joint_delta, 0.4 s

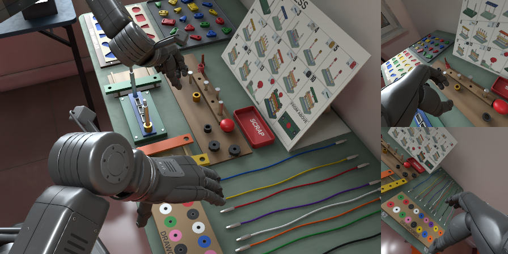R joints 126 73 -94 128 -96 74 -137, 438 -256 246, 0 0 -100, 97 25 0, 96, tips 15 -12 123, 21 106 124, 4 106 125, -13 107 122, -28 104 102. L joints 110 32 -106 110 58 -98 152, 555 167 124, 33 -13 -93, -37 -93 0, 31, tips 14 -24 124, 23 -70 126, 6 -70 125, -10 -40 66, -21 -39 60. Torso joints 174. Camera 377 -574 784, 18 64 -74, 96 -28 -1

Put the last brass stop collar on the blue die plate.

R498500498500498498500500 L436438486338504486582499t500500500i500501500m500500500r500500500l500500500 T501
